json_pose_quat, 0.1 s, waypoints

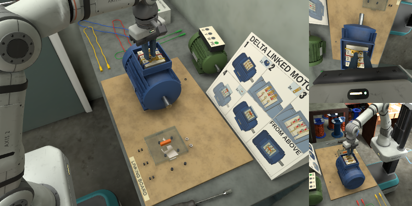R 574 273 251, 0 0 -100, -98 -22 0, 16. Base. Camera 374 -309 754, 21 59 -78, 92 -39 -5
{"arm": {"position": [0.574, 0.273, 0.251], "rotation": [0.003, -0.781, 0.624, -0.001], "gripper": 0.016}, "base": [0.000, 0.000, 0.000]}

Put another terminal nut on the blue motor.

{"arm": {"position": [0.576, 0.266, 0.260], "rotation": [0.003, -0.784, 0.621, -0.001]}, "base": [-0.001, 0.000, 0.000]}
